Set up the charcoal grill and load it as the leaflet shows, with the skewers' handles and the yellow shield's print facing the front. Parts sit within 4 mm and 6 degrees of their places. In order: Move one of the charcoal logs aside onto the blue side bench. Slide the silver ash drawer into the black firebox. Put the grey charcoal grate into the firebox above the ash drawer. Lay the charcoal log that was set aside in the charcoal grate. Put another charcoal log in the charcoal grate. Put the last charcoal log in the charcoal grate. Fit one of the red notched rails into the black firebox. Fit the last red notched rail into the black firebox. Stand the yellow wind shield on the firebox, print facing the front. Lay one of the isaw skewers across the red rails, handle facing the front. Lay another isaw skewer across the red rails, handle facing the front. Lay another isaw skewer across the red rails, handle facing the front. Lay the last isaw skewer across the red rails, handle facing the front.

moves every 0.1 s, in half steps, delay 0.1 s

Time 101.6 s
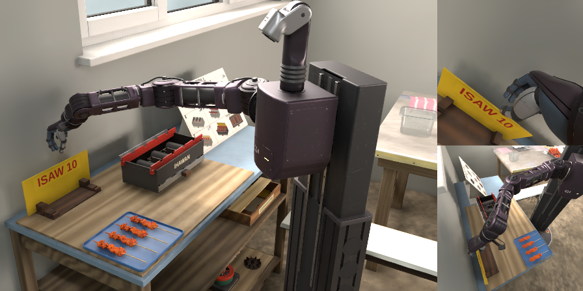C525 R375659592491600505414490549014t512526604i520553605m505552605r491533556l482533550e463614602

R504496499
hold
hold
hold
R495522502
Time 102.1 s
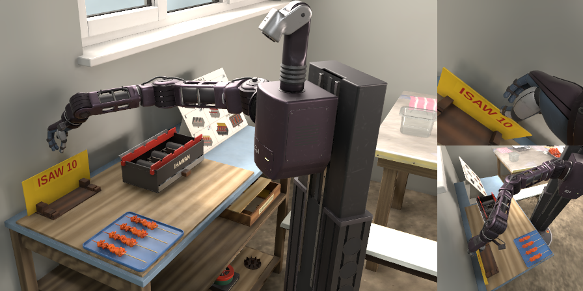C525 R375659592491600505414490549014t512526604i520553605m505552605r491533556l482533550e463614603

R487548506
R485566507
R487564508500500500500
R492554506
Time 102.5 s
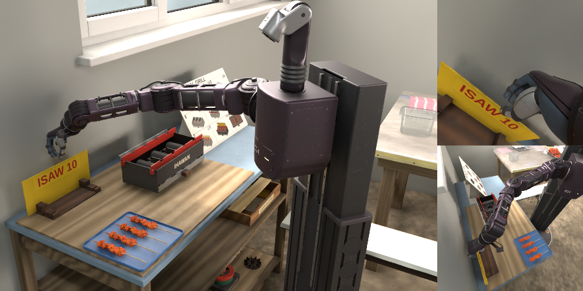C525 R372667593492600505413490549014t512526604i520553605m505552605r491533556l482533550e462617599

R497542501t500504500i500496500m500495500
R503524499
R503510499t500504500i500496500m500495500
Rt500504500i500496500m500495500
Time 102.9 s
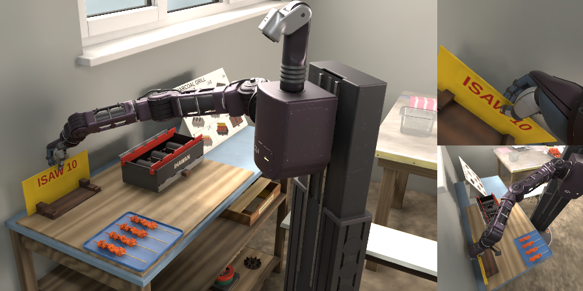C525 R371676594492600505413490549008t513529604i520550605m505549605r491533556l482533550e461622594

Rt500504500i500496500m500495500
Rt500504500i500496500m500495500
Rt500499500i500495500m500500499
Rt500503499i500499500m500498499
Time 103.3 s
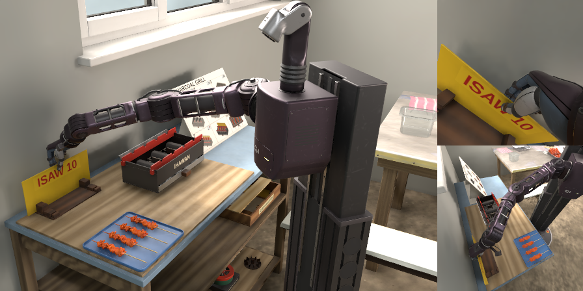C525 R371677594492600505413490549001t513532605i520546605m506544606r491533556l482533550e461622594

R504486499t501509497i499498499m499495498r500501498l500500499e499484508
R504462499t502516495i498496498m499493497r500500497l501500498e497478514
R509436505t502516494i498495497m499492496e506468532
R520418515i499494497m499491495r500500498l501500498
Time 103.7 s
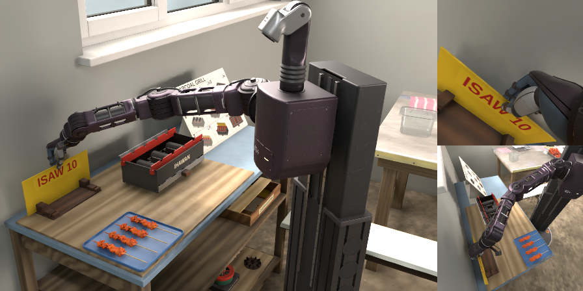C525 R371674594492600505413490549000t513533604i520545605m505544606r491534554l482533549e461620595

R533406526497500501500i499493497m499490495r500500498l501500498
R541396535t501514495r500500498
R551398543497500501500r500500498l500500498
R564410554497500501500
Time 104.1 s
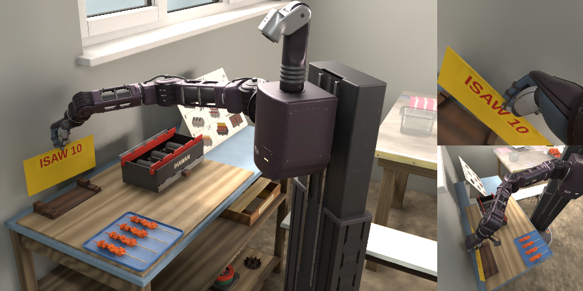C525 R376657599491600504414490549000t513533604i520545605m505543606r492534552l483533547e465612607

R577436565497500501500t500515494m500492496r500500498l500500498
R586464574497500501500
R591484580497500501500
R593494581496500501500r500501498l500501499
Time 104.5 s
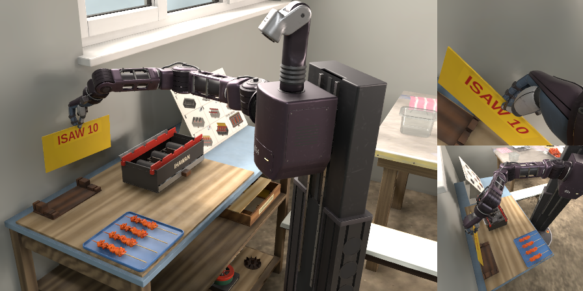C525 R390645611490599503414490549000t513533605i520545605m506543606r492533550l482533545e478608624

R593496579
R593498579497500501500
R593496579
R593496579497502501500
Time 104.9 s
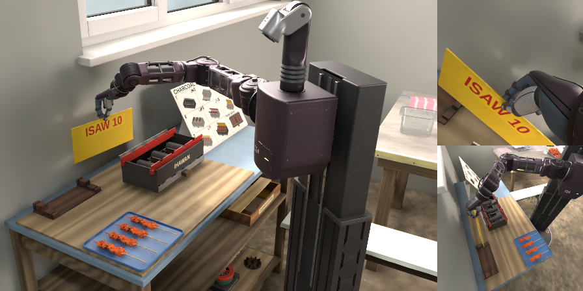C525 R408644627489599501414490550000t513533605i520545605m507543606r492534548l482534544e498605638

R589496578e601486533
R584498574497500501500e596490523
R574500566e580496515
R560502559498500499500
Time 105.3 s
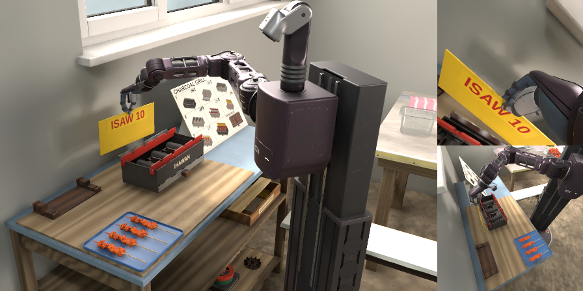C525 R426644643487599499414490550000t513533605i520544605m507543606r492534548l482534544e518602645

R544502549
R532504541i499494498m498491495r500501499l500501499
R521504526
R511500512
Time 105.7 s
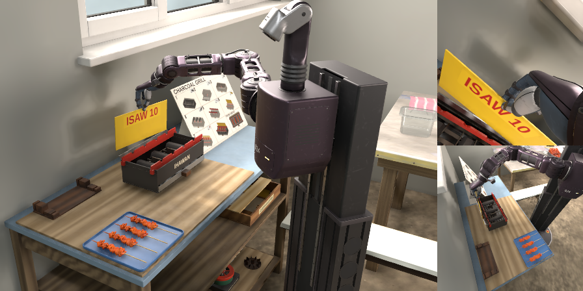C525 R436645654487599498414490550000t513533605i520545605m507543606r492534548l482534543e529601646

hold
hold
hold
hold
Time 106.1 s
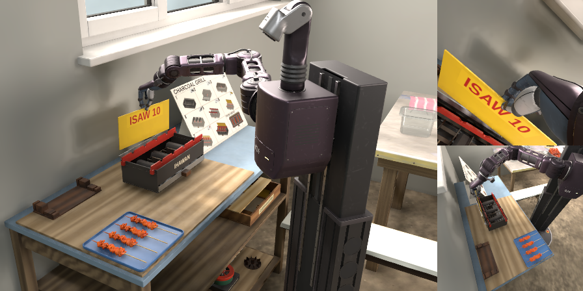C525 R437645656488599498414490550000t513533605i521544605m507543606r492535547l482535543e531601646

hold
R499498496
R498498495
hold
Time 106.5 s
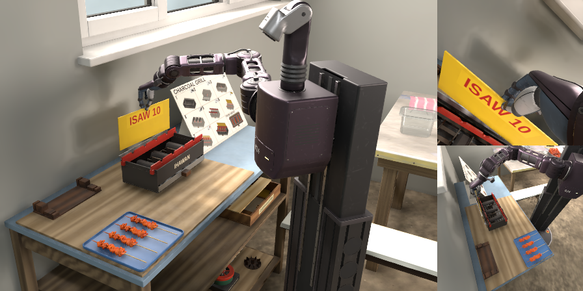C525 R437645656488599498414490551000t513533605i521544605m507543606r492535547l482535543e530601646

hold
hold
R503496499497496501500
R502496501495492502500i498495498m497490494r499501500
